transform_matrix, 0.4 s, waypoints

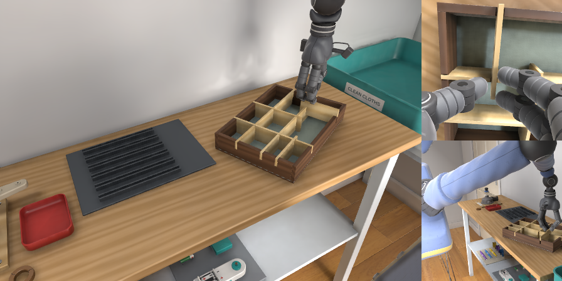R 672 -351 949, 1 0 -100, -41 91 0, 9, tips 0 -16 175, 15 16 177, -15 16 177. Base. Camera 76 289 1425, 71 -36 -61, -48 -88 -4
matrix: -0.911 -0.413 0.008 0.672 -0.413 0.911 0.004 -0.351 -0.009 0.001 -1.000 0.949; gripper: 0.009; thumb: 0.000 -0.016 0.175; index: 0.015 0.016 0.177; middle: -0.015 0.016 0.177
base: 0.000 0.000 0.000

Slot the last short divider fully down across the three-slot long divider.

matrix: -0.911 -0.412 0.025 0.675 -0.412 0.910 -0.046 -0.361 -0.003 -0.052 -0.999 0.954; gripper: 0.013; thumb: 0.000 -0.018 0.176; index: 0.015 0.017 0.178; middle: -0.015 0.018 0.178
